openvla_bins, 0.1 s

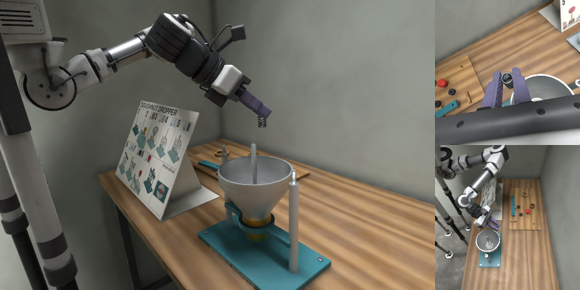R 90 -71 552, 78 51 36, 26 27 -93, 17. Base. Camera 399, -8 -95 -31

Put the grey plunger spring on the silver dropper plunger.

122 132 115 128 129 129 0 128 128 128
